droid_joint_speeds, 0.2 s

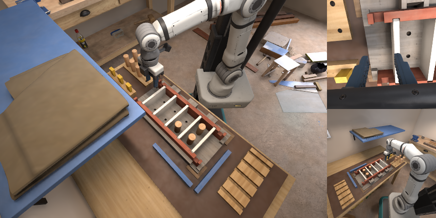R joints 70 7 97 0 75 -22, 217 -432 142, 0 -1 -100, 74 67 -1, 41. Torso joints 300. Base. Camera 671 -381 683, -49 0 -87, 2 100 -1

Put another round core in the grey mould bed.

[0.53, 0.15, -0.15, 0.04, 0.00, -0.54, 0.63, 0.000, 0.000, 0.000, 0.00]
